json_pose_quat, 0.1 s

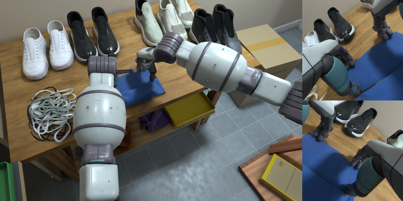R 883 -45 786, 0 0 -100, 99 14 0, 60, tips 21 18 153, 30 98 155, 6 98 155. L 886 121 785, -1 0 -100, -99 15 1, 57, tips 21 -19 153, 30 -97 155, 6 -97 154. Base. Camera 310 220 1495, 50 -25 -83, -43 -90 1
{"right": {"position": [0.883, -0.045, 0.786], "rotation": [0.000, -0.656, -0.755, 0.003], "gripper": 0.060, "thumb": [0.021, 0.018, 0.153], "index": [0.030, 0.098, 0.155], "middle": [0.006, 0.098, 0.155]}, "left": {"position": [0.886, 0.121, 0.785], "rotation": [0.003, 0.653, -0.758, -0.003], "gripper": 0.057, "thumb": [0.021, -0.019, 0.153], "index": [0.030, -0.097, 0.155], "middle": [0.006, -0.097, 0.154]}, "base": [0.000, 0.000, 0.000]}

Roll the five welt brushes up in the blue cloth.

{"right": {"position": [0.883, -0.045, 0.784], "thumb": [0.021, 0.019, 0.153], "middle": [0.006, 0.097, 0.155]}, "left": {"position": [0.886, 0.121, 0.783]}}
